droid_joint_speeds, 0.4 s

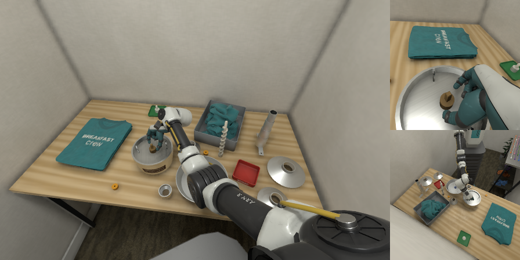R joints 41 -6 58 30 -72 -16, 616 -50 122, -18 39 -90, 90 43 0, 31, tips 15 15 125, 15 78 125, 6 43 74, -10 40 66, -22 39 60. Torso joints 446. Base. Head -23 46. Camera 67 -34 750, 64 -27 -72, -39 -92 0

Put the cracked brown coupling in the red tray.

[-0.01, -0.02, -0.08, 0.00, 0.09, -0.04, 0.71, 0.000, 0.006, 0.000, -0.001, -0.006, -0.001, 0.000, 0.002, 0.000, 0.000, 0.000, 0.000, 0.003, 0.001, 0.002, 0.000, 0.000, 0.000, 0.000, 0.00, 0.00]
